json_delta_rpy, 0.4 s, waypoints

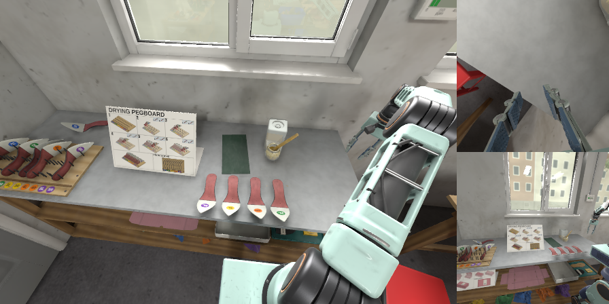R 596 -362 145, 3 7 -100, 64 76 7, 46. Base. Head 6 49. Camera -3 143 763, 66 7 -75, 10 -99 0

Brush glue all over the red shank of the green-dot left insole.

{"arm": {"position": {"x": 56.1, "y": 130.4, "z": 31.9}, "rotation": {"roll": 1.9, "pitch": 4.1, "yaw": -24.2}}, "base": {"forward": 0.0, "left": 0.1, "turn_left": 0.0}, "head": {"pan": -0.2, "tilt": -0.1}}
